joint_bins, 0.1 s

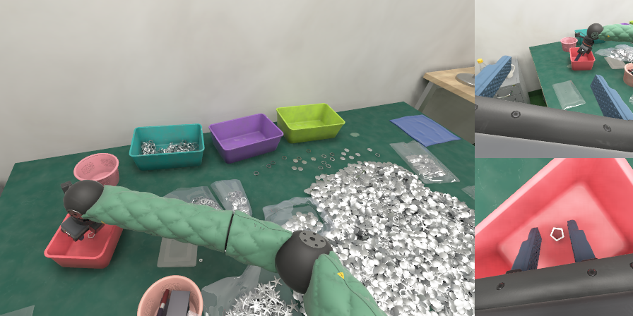R joints 62 49 -57 70 -118 68 16, 1002 -540 786, 42 0 -91, 0 -100 0, 38. L joints 44 23 -21 108 -106 57 -34, 850 47 1109, 48 -87 -13, -86 -43 -29, 110. Torso joints 587. Camera 454 -343 1453, 30 -68 -66, -90 -44 4

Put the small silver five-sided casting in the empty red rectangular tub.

132 132 127 134 129 130 132 87 128 128 128 128 128 128 128 255 128
